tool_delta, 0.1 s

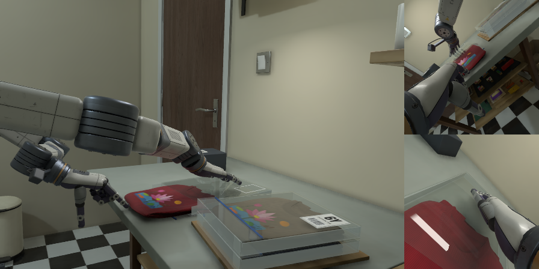R 34 322 957, 12 99 12, 69 -17 70, 31, tips 56 104 74, 26 143 97, 4 156 99, -18 145 97, -40 123 85. L -246 319 805, 33 94 10, -90 34 -28, 72, tips 15 12 123, 15 -106 124, 6 -44 74, -10 -40 66, -22 -39 60. Base. Camera 1118, 0 13 99, 100 -3 0

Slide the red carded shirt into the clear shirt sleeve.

R518470501503500500497t498500500i501499500m501496505r500499501l500499501 L488502500500500500501t500500500i500499500m500500500r500500500l500500500 B500500500
